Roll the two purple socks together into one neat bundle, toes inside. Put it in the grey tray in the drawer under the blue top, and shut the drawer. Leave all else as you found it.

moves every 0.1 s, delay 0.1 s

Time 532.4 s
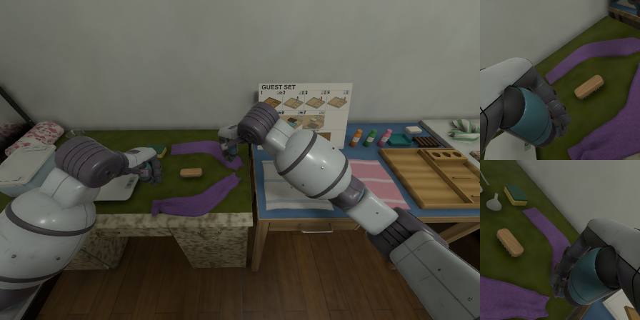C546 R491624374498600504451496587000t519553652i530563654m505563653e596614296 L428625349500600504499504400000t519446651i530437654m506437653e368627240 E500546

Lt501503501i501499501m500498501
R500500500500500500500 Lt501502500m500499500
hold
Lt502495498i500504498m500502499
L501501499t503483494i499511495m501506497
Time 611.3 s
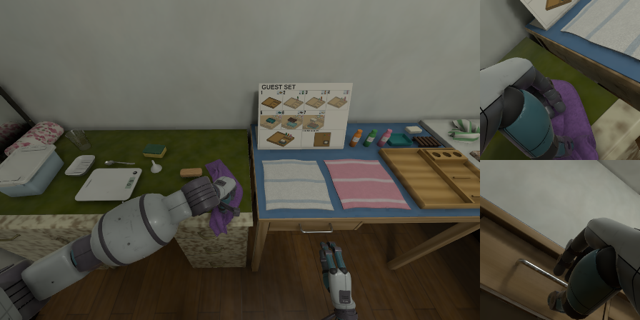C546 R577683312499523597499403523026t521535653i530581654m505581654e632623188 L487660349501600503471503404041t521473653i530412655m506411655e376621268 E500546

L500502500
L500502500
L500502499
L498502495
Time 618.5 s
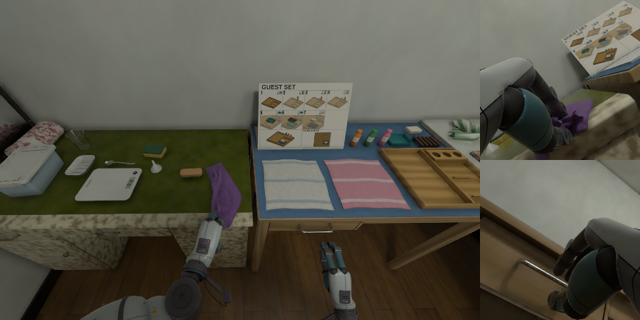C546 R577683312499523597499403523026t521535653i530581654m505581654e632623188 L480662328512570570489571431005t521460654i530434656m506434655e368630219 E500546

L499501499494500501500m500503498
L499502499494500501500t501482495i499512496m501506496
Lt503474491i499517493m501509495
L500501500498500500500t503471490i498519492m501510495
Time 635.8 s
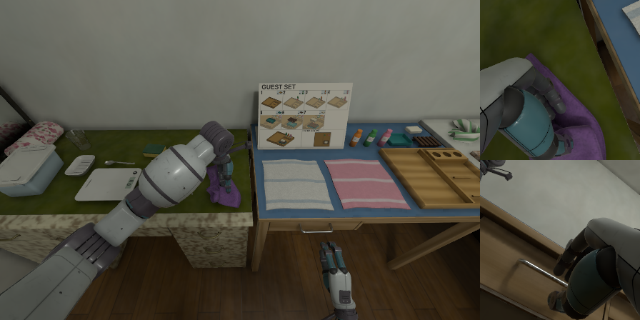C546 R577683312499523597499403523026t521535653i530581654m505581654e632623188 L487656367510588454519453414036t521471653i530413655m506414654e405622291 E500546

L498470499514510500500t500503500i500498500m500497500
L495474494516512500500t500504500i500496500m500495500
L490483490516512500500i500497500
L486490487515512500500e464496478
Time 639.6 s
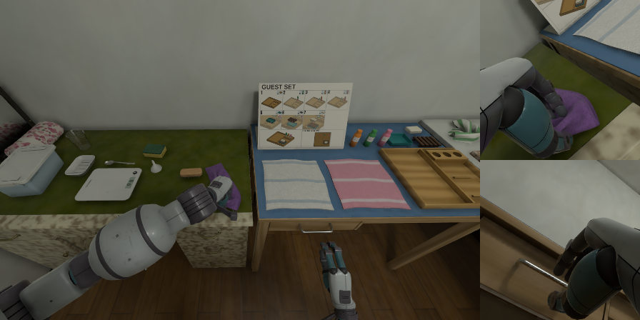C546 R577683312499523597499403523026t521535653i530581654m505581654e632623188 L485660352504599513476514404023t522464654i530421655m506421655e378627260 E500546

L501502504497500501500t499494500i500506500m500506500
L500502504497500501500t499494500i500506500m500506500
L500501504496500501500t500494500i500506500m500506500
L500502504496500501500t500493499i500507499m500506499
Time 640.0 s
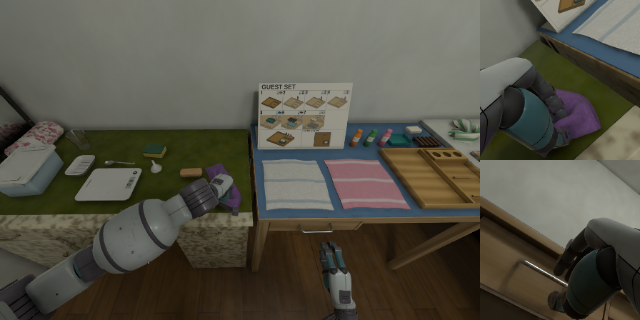C546 R577683312499523597499403523026t521535653i530581654m505581654e632623188 L485660353502599510476510403011t521459654i530428655m506427655e379627263 E500546

L501502504495500501500t500492499i500507499m500507499
L501502505495499501500t500496499i500507499m500507499
L501502505494499501500t501492498i500504499m500503499
L500502503495500501500t502482494i500509496m500505497
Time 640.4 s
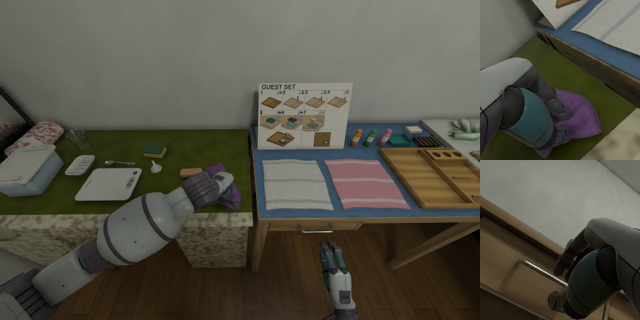C546 R577683312499523597499403523026t521535653i530581654m505581654e632623188 L486660355501600504476504403006t521458655i530433655m506432656e381626266 E500546

Lt503473491i499513494m501507496
L500503501t503471490i499515494m501509496
hold
hold
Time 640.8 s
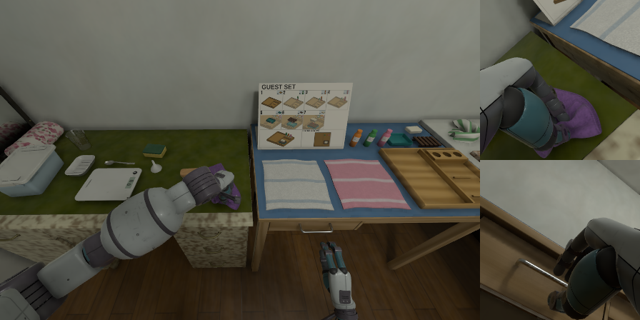C546 R577683312499523597499403523026t521535653i530581654m505581654e632623188 L486660355500600500476500403003t521457654i529435655m506432655e382626268 E500546

hold
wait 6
L498493505496494501500
L496485510492488502500
L496480515489485502500
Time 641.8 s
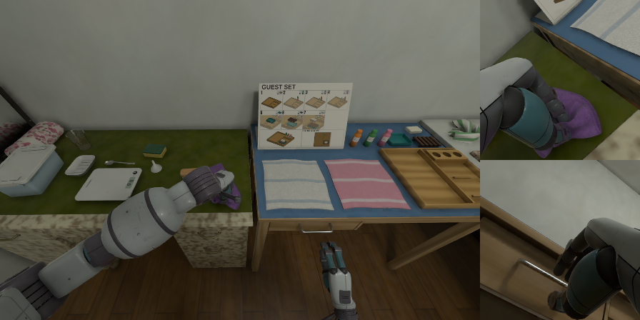C546 R577683312499523597499403523026t521535653i530581654m505581654e632623188 L486659356500600498479499402003t521457654i530435655m506432655e384626269 E500546

L495482516489485501500
L494483518489485501500
L493486520489486501500
L492490522490486500500
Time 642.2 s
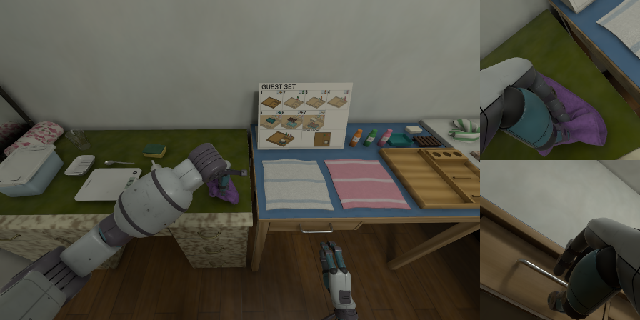C546 R577683312499523597499403523026t521535653i530581654m505581654e632623188 L483652361501599484499484401003t520457654i530435655m506432655e392625278 E500546

L491495523490485499500
L491500522490485499500e517494518
L491503522490485499500
L491508520490485498500
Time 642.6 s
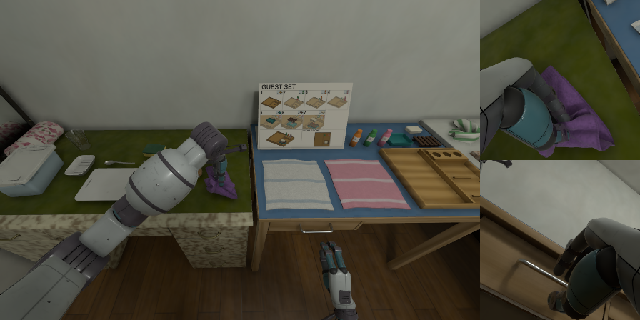C546 R577683312499523597499403523026t521535653i530581654m505581654e632623188 L480650369507595470519469407003t520457654i530436655m506432655e400624286 E500546

L492512519491485497500
L492516517492485497500
L493517514494486498500
L496512508496490499500
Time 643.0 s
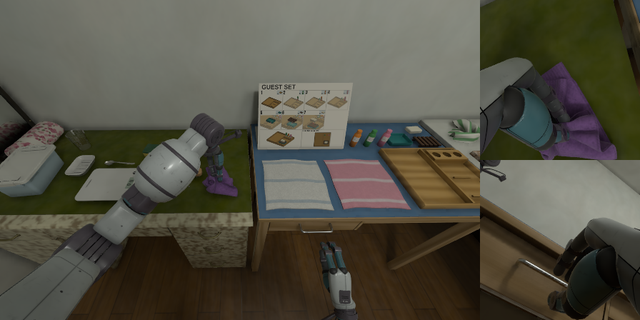C546 R577683312499523597499403523026t521535653i530581654m505581654e632623188 L478654377518590459536456418003t520457654i530436654m506432655e407623290 E500546

hold
L500501500
hold
hold
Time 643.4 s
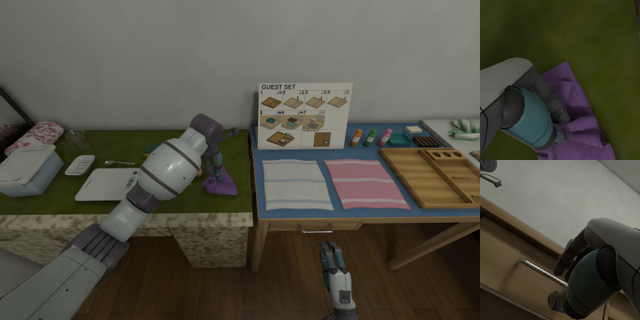C546 R577683312499523597499403523026t521535653i530581654m505581654e632623188 L477657379522588458542452423003t519457654i530436654m506432655e409624291 E500546

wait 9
Lt504474491i499512495m500508496
Lt503486495i500502498m500500498
Lt502503498i500487500m500489499
Lt502513499i501481501m500483499
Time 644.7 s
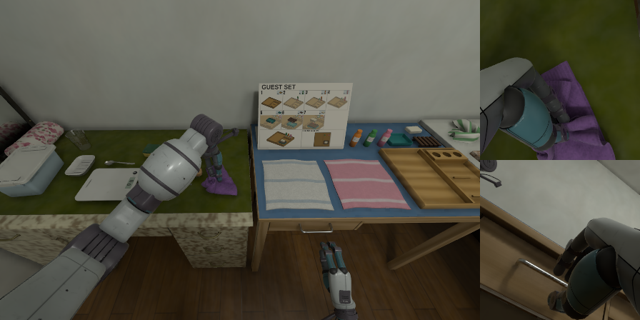C546 R577683312499523597499403523026t521535653i530581654m505581654e632623188 L477657379522588458542453423004t519456654i529434654m506430655e409624291 E500546

Lt502516500i500480500m500484500
Lt501514500
Lt500505500i500495499m500497500
hold
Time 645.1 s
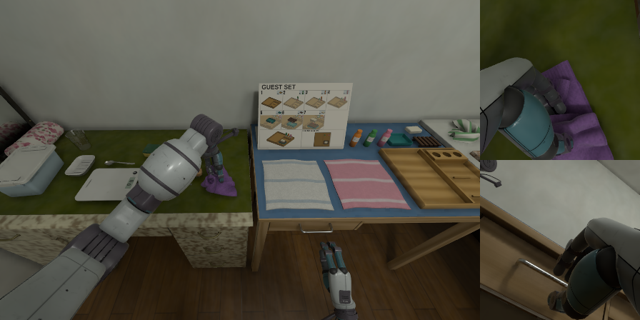C546 R577683312499523597499403523026t521535653i530581654m505581654e632623188 L477657379522588458542453423038t522471653i530413654m506413654e409624291 E500546

L500499500t500499500i500501500
L499497502
L498495503
L497492504
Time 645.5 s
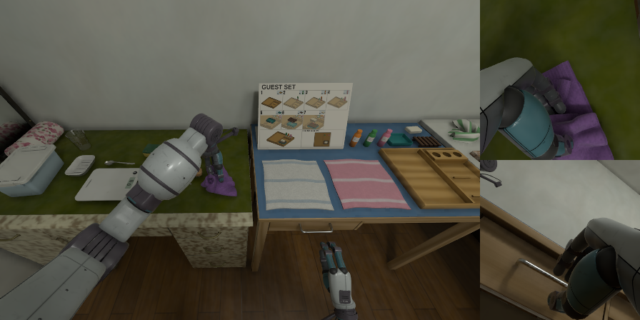C546 R577683312499523597499403523026t521535653i530581654m505581654e632623188 L477656379522588458542453423037t522471653i530414654m506413654e409624291 E500546

L498487504502502500500
L499479502508506502500
L500474498513509504500t500502500i500498500m500498500
L498475493515511505500
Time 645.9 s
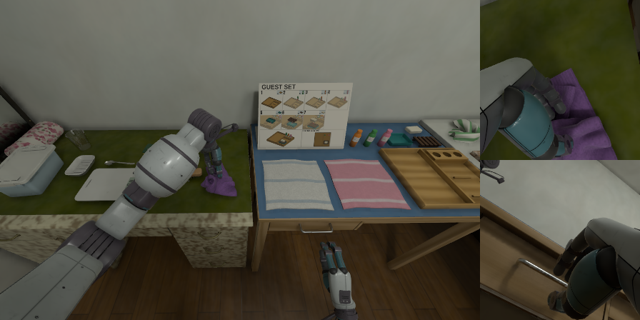C546 R577683312499523597499403523026t521535653i530581654m505581654e632623188 L476650380519591463539459418037t522471653i530414654m506413654e407622292 E500546

L495481489515512504500e471496488
L490489486515512504500
L486493484515512504500
L485496482515512504500
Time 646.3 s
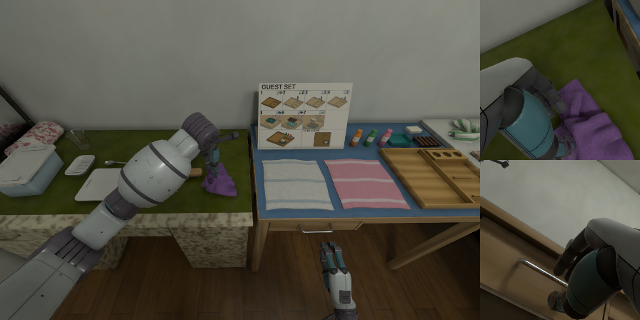C546 R577683312499523597499403523026t521535653i530581654m505581654e632623188 L473643377508598482526481405041t521472653i530412654m506411654e396621287 E500546

L484496482515512504500
L485497482515511504500
L487497484513510504500
L492498490508506502500
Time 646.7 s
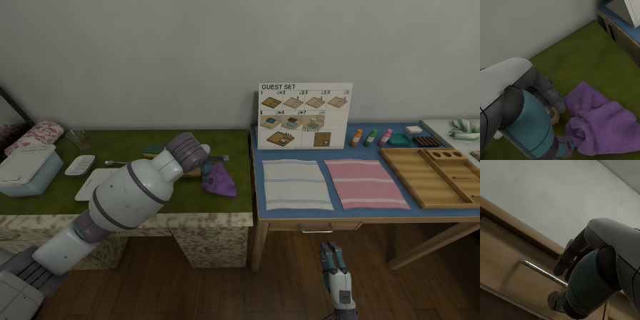C546 R577683312499523597499403523026t521535653i530581654m505581654e632623188 L466642371500600503511503401041t521473653i530412654m506411654e382620276 E500546

hold
hold
L501501501499500500500
hold
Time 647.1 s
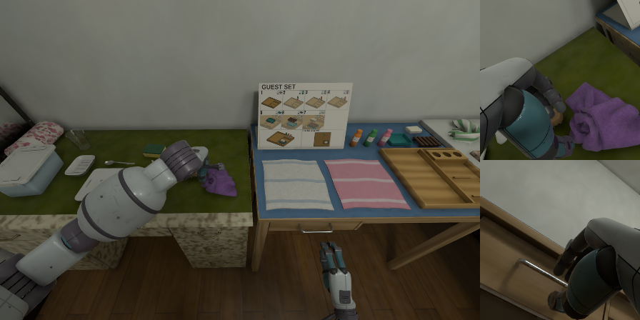C546 R577683312499523597499403523026t521535653i530581654m505581654e632623188 L464641369499600508507508401041t521473653i530412654m506411654e377619271 E500546

L502502503499499500500
L509507514497496499500
L517512524495494499500
L522515530494493499500e536505529
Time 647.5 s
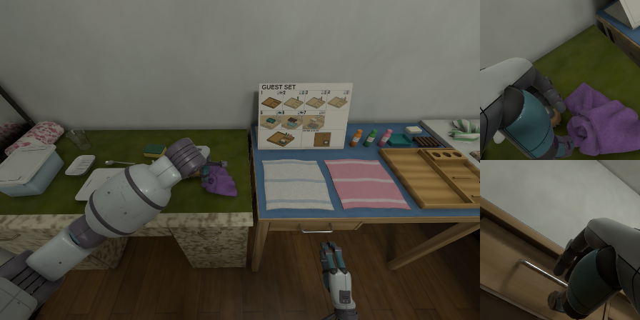C546 R577683312499523597499403523026t521535653i530581654m505581654e632623188 L467643373500600505511505401041t521473653i530412654m506411654e380620274 E500546

L522515530494492499500e536503528
L520515529494492499500
L518516525495493499500
L513518518497495500500
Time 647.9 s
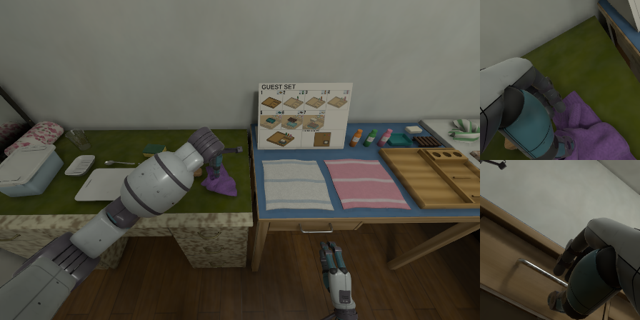C546 R577683312499523597499403523026t521535653i530581654m505581654e632623188 L476649384502600495521495402041t521473653i530412654m506411654e395622284 E500546

L508520511498497500500
L503521504
L500519501
L499511499
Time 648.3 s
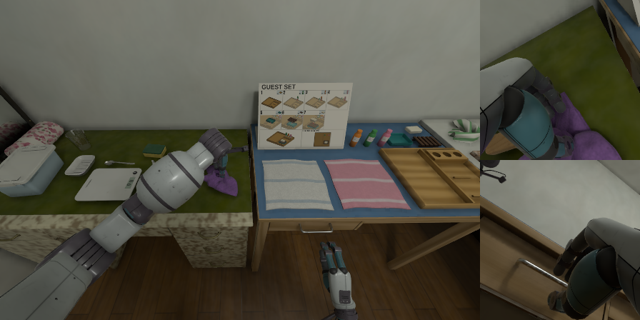C546 R577683312499523597499403523026t521535653i530581654m505581654e632623188 L479658388502600492525492403041t521473653i530412654m506411654e402624287 E500546

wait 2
L500501500t500499500
Lt500499501
Li500499500m500499500
Lt500497500i500502500m500501500
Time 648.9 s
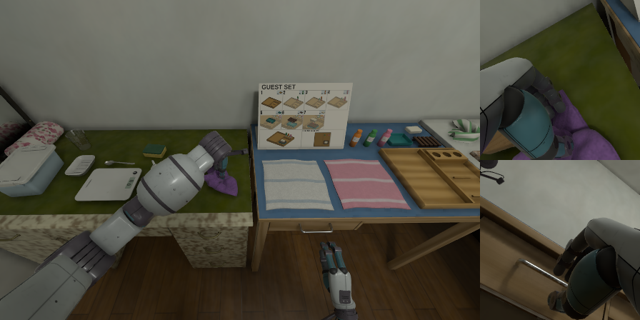C546 R577683312499523597499403523026t521535653i530581654m505581654e632623188 L479659388502600492525492403040t521472653i530412654m506411654e402625286 E500546

L500501500t500494499i500504500m500502500
Lt500495499i500503500
L500502500t500498499
Lm500501500
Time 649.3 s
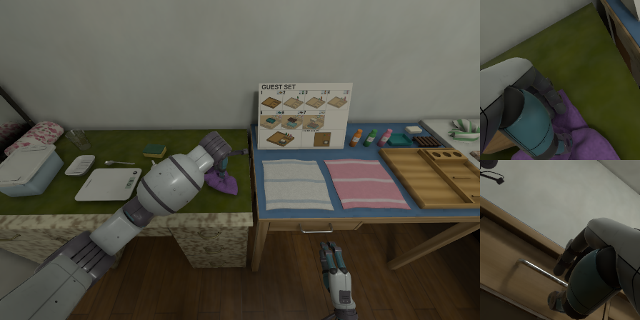C546 R577683312499523597499403523026t521535653i530581654m505581654e632623188 L479659388502600492525492403034t521468653i530415654m506413654e402625286 E500546

hold
L500501500
L500502504501498500500t500501500
L500502510501495500500t500501501
L500501515500493500500i500499500
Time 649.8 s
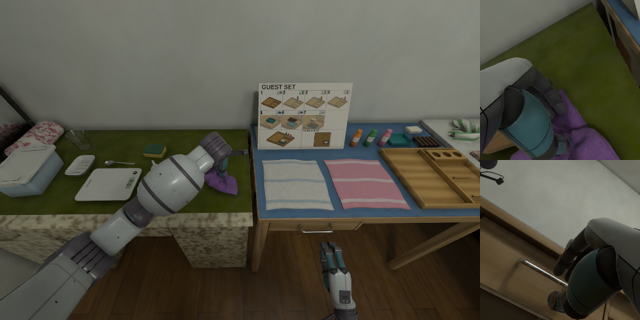C546 R577683312499523597499403523026t521535653i530581654m505581654e632623188 L479660388502600493526493404034t521469652i530415654m506414654e403625286 E500546

L501501516500492500500
L501502516501492500500
L501501516501492501500
L500501515501492501500
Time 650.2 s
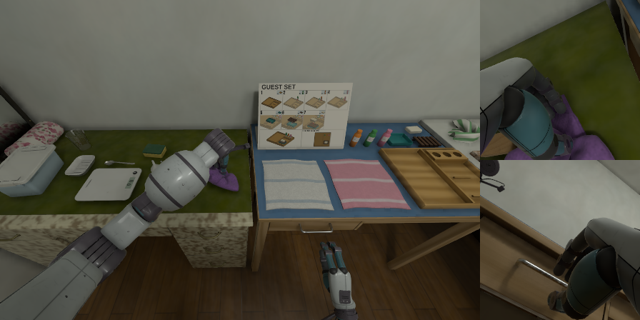C546 R577683312499523597499403523026t521535653i530581654m505581654e632623188 L479661394503600493536492407036t521470653i530414654m506414654e408625289 E500546

L500501515501492500500
L501502515501492500500
L501501516501492500500t500502500i500498500m500498500
L501501511501494501500t500503500
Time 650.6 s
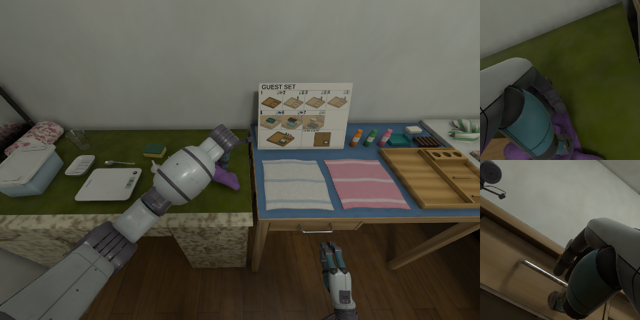C546 R577683312499523597499403523026t521535653i530581654m505581654e632623188 L479661400504600494546493412036t521470653i530414654m506414654e415624293 E500546

L499500495500502500500
hold
hold
Lt501500500
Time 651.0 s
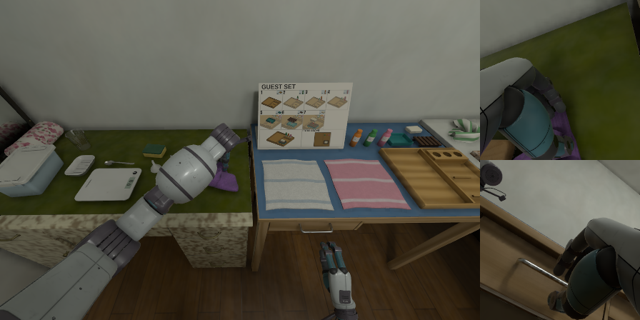C546 R577683312499523597499403523026t521535653i530581654m505581654e632623188 L479661401503600494547493412040t521473653i530412654m506412654e415624293 E500546

hold
hold
hold
hold
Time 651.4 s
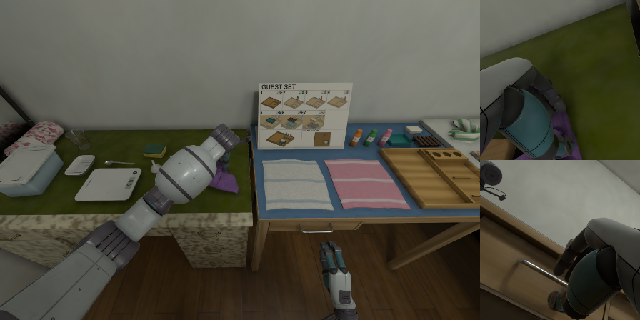C546 R577683312499523597499403523026t521535653i530581654m505581654e632623188 L479661401504600494547493412041t522473653i530412654m506412654e415624293 E500546

L500498500i500499500m500499500
L501487500t500502500i500498500m500498500
L501476498500501500500
L503471491503505501500
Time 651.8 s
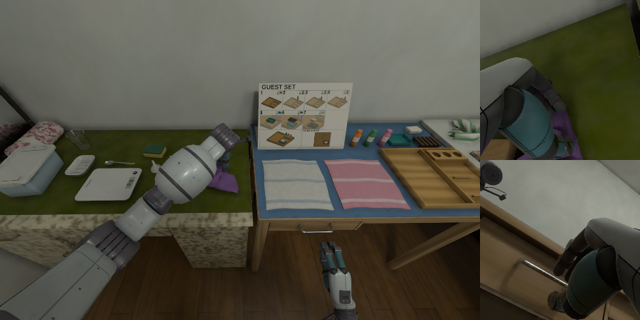C546 R577683312499523597499403523026t521535653i530581654m505581654e632623188 L479660401504600494547493412042t522473653i530411654m506411654e415624293 E500546

L505475483505508503500e484497496
L508479476507511504500
L508483476507512504500
L506491483504508502500
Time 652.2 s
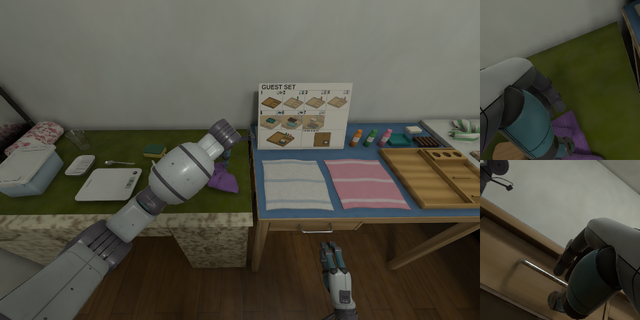C546 R577683312499523597499403523026t521535653i530581654m505581654e632623188 L481649395500600501538501408044t521474653i530410654m506410654e410623292 E500546

hold
hold
hold
L500500500500500500500
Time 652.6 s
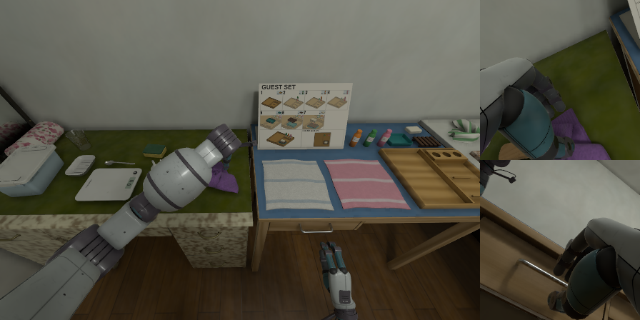C546 R577683312499523597499403523026t521535653i530581654m505581654e632623188 L482646391498600505532505405044t521474653i530410654m506410654e406624290 E500546

L501502498498504500500t500496500i500503500m500503500
L504506496495511500500t500495500i500504500m500504500
L505508495493516499500t500499500i500501500m500501500
L505509495492518499500t500494499i500502500m500501500
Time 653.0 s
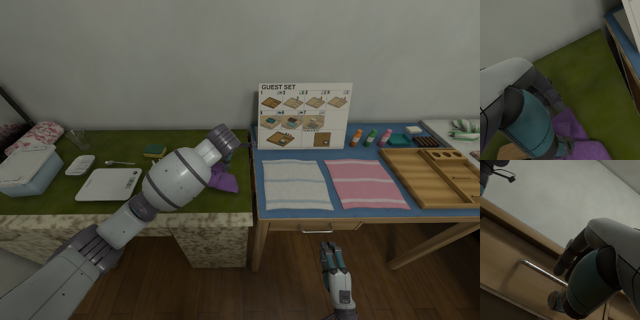C546 R577683312499523597499403523026t521535653i530581654m505581654e632623188 L483647391498600502525502403039t522472653i530412654m506412654e406623290 E500546

L505510494491518498500t500499500i500501500
L506513494491518498500t500497500i500502500
L504517495493515499500t501491498i500506499m500504499
L502523497496509499500t500501500i500499500m500499500
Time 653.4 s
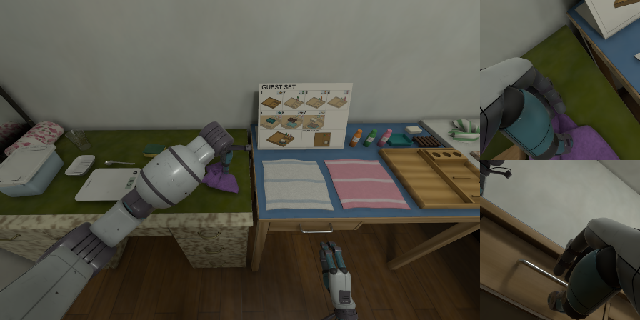C546 R577683312499523597499403523026t521535653i530581654m505581654e632623188 L485652388499600490500490400035t522469653i530414654m506413654e402621290 E500546

L501522499498504499500i500499500m500501500
L500514499m500500501
L500504500
L500503499
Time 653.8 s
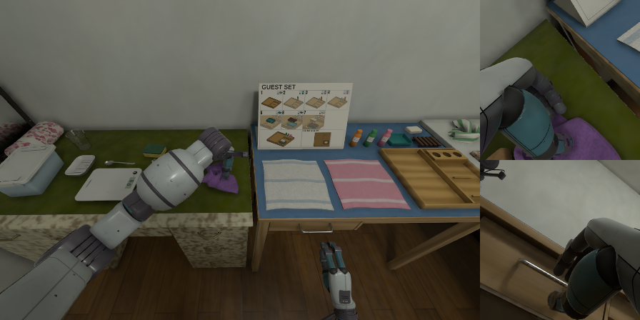C546 R577683312499523597499403523026t521535653i530581654m505581654e632623188 L486659387499599487491486401034t522469653i530415654m506414654e402622289 E500546

L500503500
hold
L500501499t500497500i500502500m500504500
L500501497t500495500i500503500m500505500
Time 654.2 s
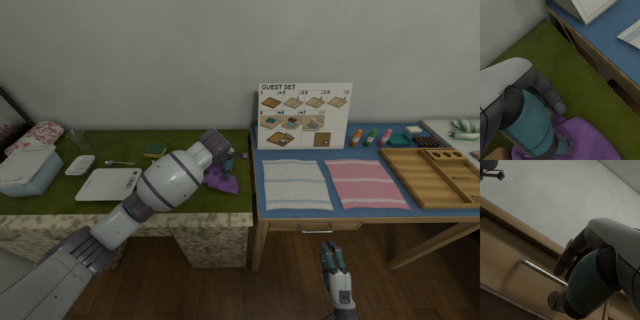C546 R577683312499523597499403523026t521535653i530581654m505581654e632623188 L486660387499599487492487401035t521470653i530415654m506415655e402623288 E500546

L500500496i500503500m500505500
L499499497501500500500t500496500i500503500m500505500
L499499497t500497500i500503500m500505500
L500499496502500500500t500497500i500503500m500505500
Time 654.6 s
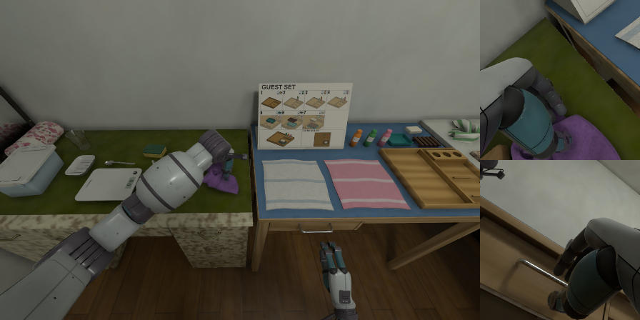C546 R577683312499523597499403523026t521535653i530581654m505581654e632623188 L486660385499599487492487401025t522465653i530418654m506420655e401623288 E500546

L501499496502500500500t500497500i500503500m500505500
L500500496503500500500t500497500i500503500m500505500
L499501496503500499500t500496500i500504500m500505500
L500501495503500499500m500505499
